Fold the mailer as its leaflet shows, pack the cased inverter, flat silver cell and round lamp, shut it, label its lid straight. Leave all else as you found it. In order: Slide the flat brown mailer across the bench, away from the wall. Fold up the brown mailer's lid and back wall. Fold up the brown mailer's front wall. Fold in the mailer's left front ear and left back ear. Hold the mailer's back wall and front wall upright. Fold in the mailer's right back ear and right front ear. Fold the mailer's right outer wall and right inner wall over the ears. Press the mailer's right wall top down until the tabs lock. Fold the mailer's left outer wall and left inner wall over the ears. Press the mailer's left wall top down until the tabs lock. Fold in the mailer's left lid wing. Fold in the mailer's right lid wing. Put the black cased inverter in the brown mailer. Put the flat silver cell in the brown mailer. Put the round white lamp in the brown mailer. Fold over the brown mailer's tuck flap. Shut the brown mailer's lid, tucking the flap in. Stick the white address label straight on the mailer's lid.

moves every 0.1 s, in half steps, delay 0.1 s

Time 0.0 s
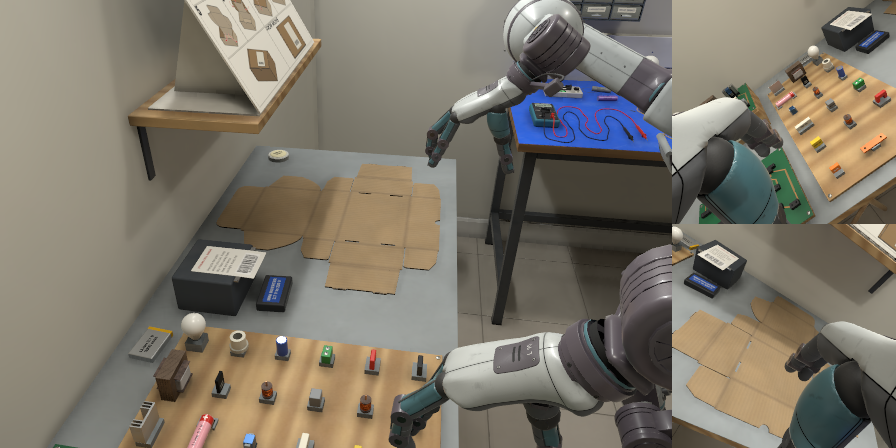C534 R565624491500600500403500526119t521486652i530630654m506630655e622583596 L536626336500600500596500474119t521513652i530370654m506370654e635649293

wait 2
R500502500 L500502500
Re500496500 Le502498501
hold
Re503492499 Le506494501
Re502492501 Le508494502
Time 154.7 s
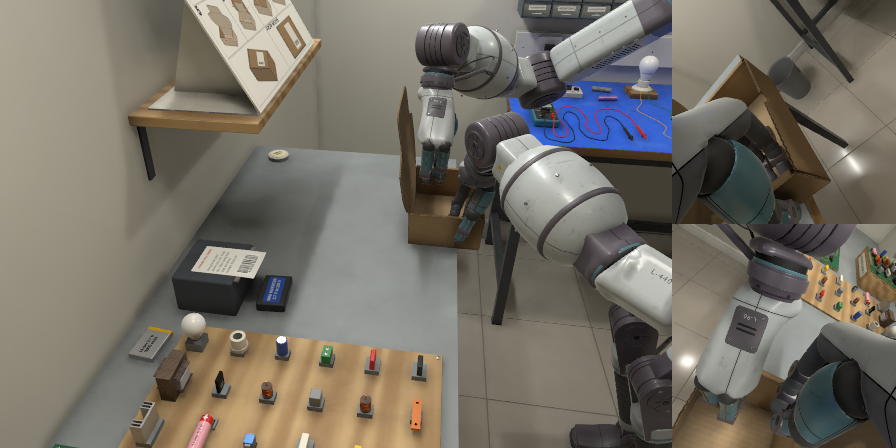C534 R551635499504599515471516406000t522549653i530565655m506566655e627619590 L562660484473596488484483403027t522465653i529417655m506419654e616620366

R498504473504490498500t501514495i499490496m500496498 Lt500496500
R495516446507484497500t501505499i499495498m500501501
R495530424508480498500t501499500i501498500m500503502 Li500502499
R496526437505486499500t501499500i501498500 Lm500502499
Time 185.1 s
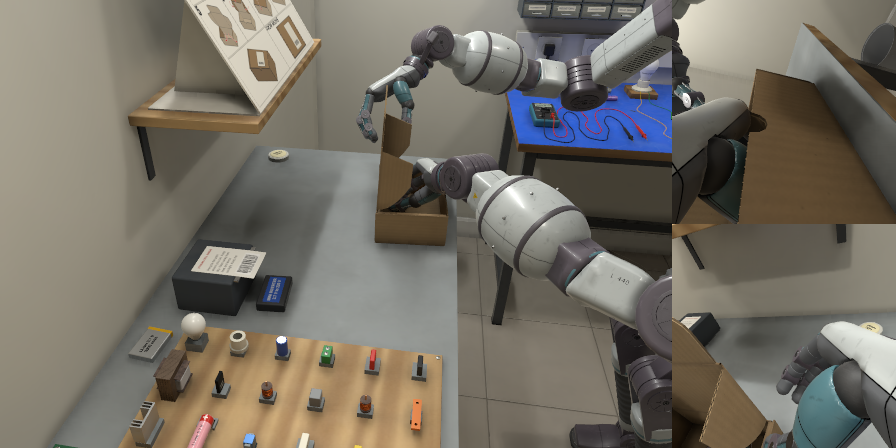C534 R529634550501571429401511510047t521524653i530592655m506592654e663627607 L534664519434572524486520403009t519456652i528427654m506426654e615629381

Lt503500500i501501500
R502504504503498499500t500498501i500502500m500502500 L495526497t503502501i501500501m500499500
R526502518515492502500t500494501i500506500m500506500 L495510497
R549502535529484506500t500491500i500509500m500509500 L499492495
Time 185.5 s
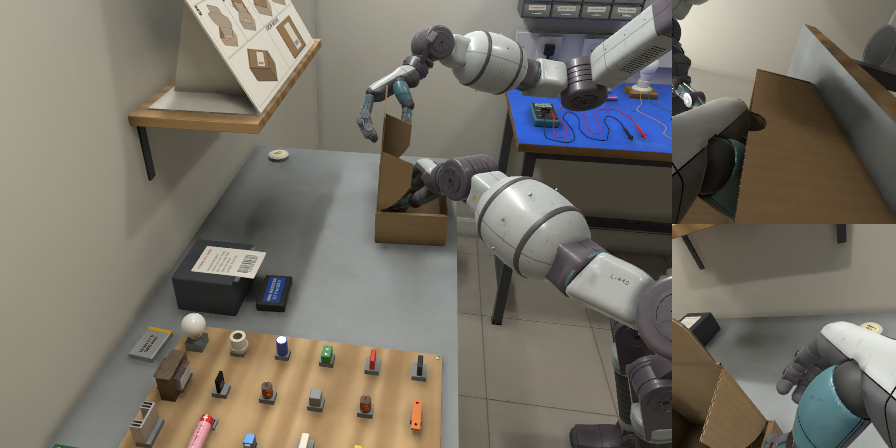C534 R530634550501571430401511509048t521524653i530592655m506592654e663627607 L534664519435572524486520403008t519455652i528427653m506426654e615629381

R559500538540480508500t500491500i500509500m500510500 L510476487t502503501i501500500
R557498530541478509500 L523460481t501503501i501499500m500499501
R556498523544476508500m500503500 L528448477500496496500t500510501i501491501m500492501
R556502523544476508500 L527442472502490492500t500522501i500478501m500479501
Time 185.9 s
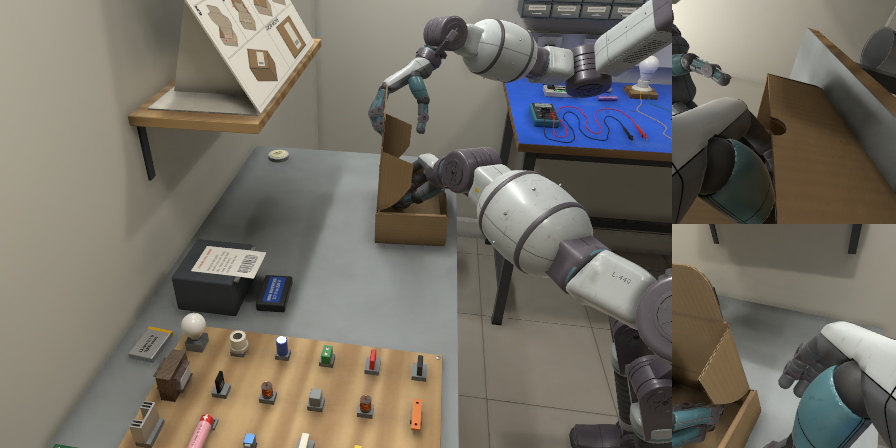C534 R542634559504588454400503497068t521514653i530602655m506603654e671618620 L536658517435573523487519403012t522458653i530426654m506425654e616627377

R555502524544476508500 L530440462504482486500t500527500i500478500m500475500
R555504524544476508500 L536446449503474480500t500521499i500479499m500480499
R555504524544476508500 L538454437505468477500t500512499m500489499
R550504521540478508500 L539462428506464475500
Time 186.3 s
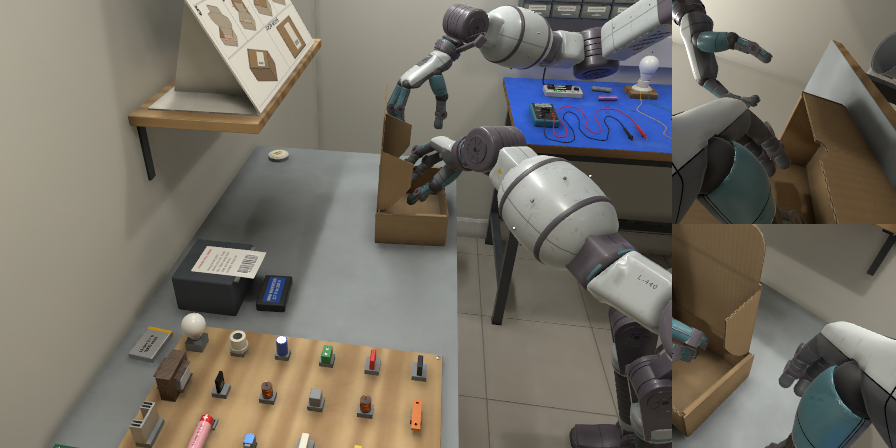C534 R552634564503598481401500483069t521513653i530602655m506603654e676611626 L542647509440578517500522402060t522483653i530403655m506401655e620628374

R532504513526488504500 L537470420505462473500
R511502505509496501500 L532476416505464473500
L525484412505466473500
L518490408503466472500
